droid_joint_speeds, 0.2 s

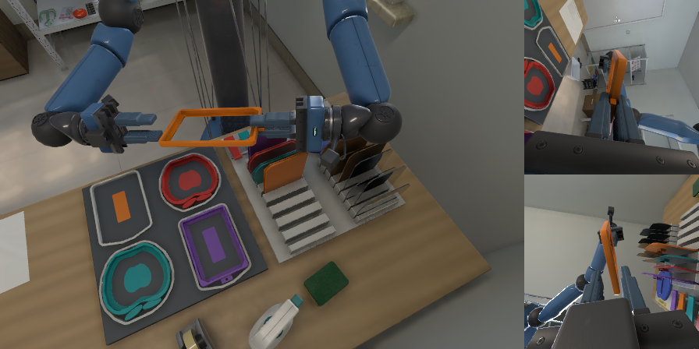R joints 36 11 72 95 -106 -24, 493 -256 295, 35 93 11, 33 -1 -94, 28. L joints -6 41 37 81 -103 148, 568 -54 319, -35 -93 -11, -33 1 94, 11. Torso joints 830. Base. Camera 901 -142 741, -47 14 -87, 29 96 0

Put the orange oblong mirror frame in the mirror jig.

[-0.05, -0.02, 0.03, 0.01, 0.05, 0.01, 0.70, 0.00, 0.00, -0.01, 0.00, 0.00, 0.00, 1.00, 0.000, 0.000, 0.000, 0.00]
